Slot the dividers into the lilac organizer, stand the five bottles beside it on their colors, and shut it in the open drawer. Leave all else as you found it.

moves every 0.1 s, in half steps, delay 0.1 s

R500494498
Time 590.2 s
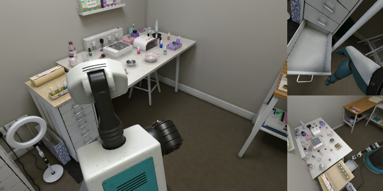C537 R451793455500600500450500587096t515488623i521606624m504606625r487607622l472604602e498687393

R506488510506502498500
R518482526514508496500e500508484
R528476536520512494500e504512482
R532478536522512492500e510508492
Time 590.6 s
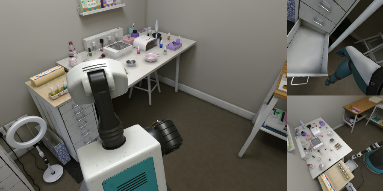C537 R453791459501600506453496588096t515488623i521606624m504606625r487607622l472604602e498688392

R534472546526514492500
R548460558530520492500
R566446572534528494500
R586444570522534500500
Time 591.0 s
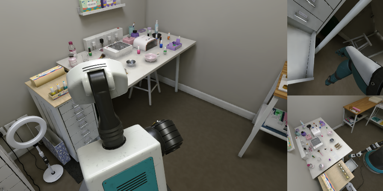C537 R461785471509597524464481591096t515488623i521606624m504606625r487607622l472604602e500689390

R592446564508534510500
R590442558502532520500
R588430560504530524500
R586420556508528522500
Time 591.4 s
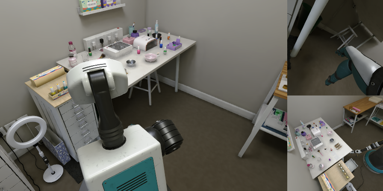C537 R480775485506596528488473595096t515488623i521606624m504606625r487607622l472604602e507692388

R588410552510528520500
R590406540508528518500
R592406528504530516500
R574408510496524516500
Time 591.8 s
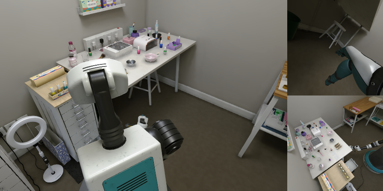C537 R497758495498594533511468594096t515488623i521606624m504606625r487607622l472604602e516695384

R550406496492514520500
R516406478486498524500
R482406460482482526500
R452408442480468526500
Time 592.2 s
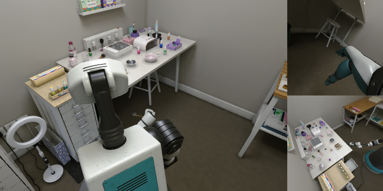C537 R505740493486595526520477595096t515488623i521606624m504606625r487607622l472604602e528696380

R434414430480456524500
R436412426486456516500
R458396430496466504500
R482384430502476492500
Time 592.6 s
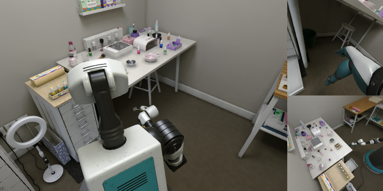C537 R493722479469595509495489599096t515488623i521606624m504606625r487607622l472604602e539695377

R498378428502484486500
R508380424500488480500
R520386422498492476500
R536388428494500470500
